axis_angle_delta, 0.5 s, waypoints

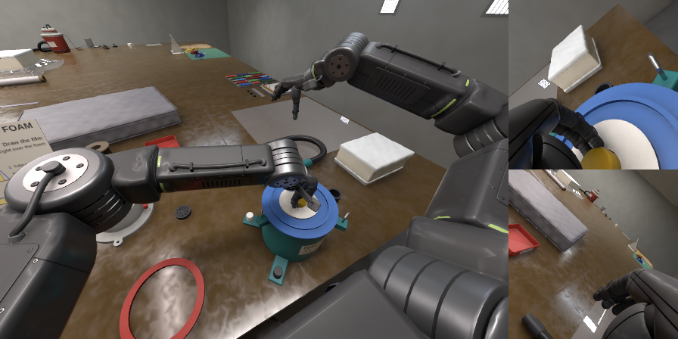R 546 -346 353, 25 6 -97, 94 20 26, 81, tips 13 -10 103, 18 89 104, 3 90 105, -11 90 102, -24 88 86. L 324 -277 193, 1 2 -100, -26 97 1, 36, tips 12 -14 105, 20 -62 105, 5 -63 106, -9 -36 47, -18 -35 43. Base. Head -26 43. Camera 128 -39 569, 66 -32 -68, -44 -90 0

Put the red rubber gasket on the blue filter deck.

right position: 0.0 0.0 0.0; thumb: 0.0 0.0 0.0; middle: 0.0 0.0 0.0; ring: 0.0 0.0 0.0
left position: -0.1 0.0 5.0; gripper: 5.4; thumb: 0.0 0.8 0.0; index: 0.0 -1.0 0.0; middle: 0.0 -0.9 0.0; ring: 0.0 0.2 0.6; little: 0.0 0.2 0.5
base: 0.0 0.0 0.0
